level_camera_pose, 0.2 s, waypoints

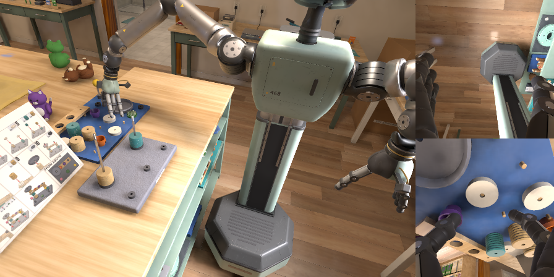R -431 683 1038, -20 96 -17, 63 -1 -77, 65, tips 0 -43 145, 23 102 130, 0 40 146, -23 101 131. L 473 522 445, 0 100 0, -95 0 31, 126, tips 0 76 145, 23 -74 147, 0 -74 147, -23 -74 147. Base. Camera 1611, 4 63 78, 100 -7 0
R392671509480596483563499423065t500500500i500500500m500500500r500500500 L618631361500600500405500531126t500500500i500500500m500500500r500500500 B500500500

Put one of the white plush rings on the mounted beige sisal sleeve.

R392671509480596483563499423066r500503497
